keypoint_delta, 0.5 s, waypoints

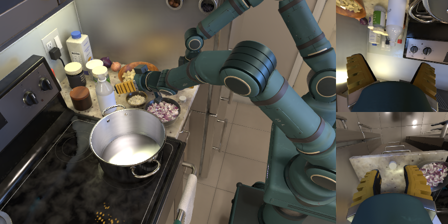R 94 743 957, 0 100 0, -25 0 -97, 49. L -150 627 812, -77 36 53, -58 -3 -81, 87. Camera 866, -1 70 72, 100 1 0

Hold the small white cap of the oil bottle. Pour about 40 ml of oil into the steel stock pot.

R472546510497500496499500505 L464578578490475440441469466
